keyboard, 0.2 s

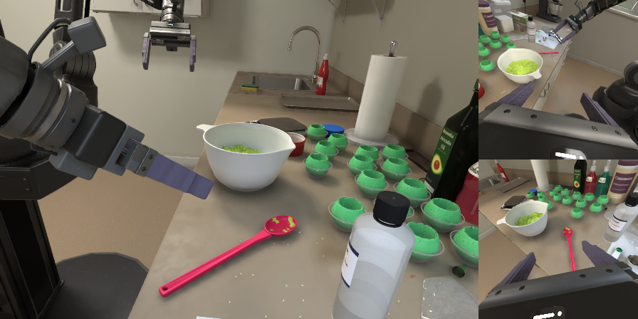R -79 182 346, 58 63 53, 70 -5 -71, 110. L -184 105 816, 9 59 -80, -99 -1 -13, 110. Camera 345, 2 42 91, 100 -5 0

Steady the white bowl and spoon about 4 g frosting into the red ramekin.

R> d18 f32 s7 i4 e1 l2
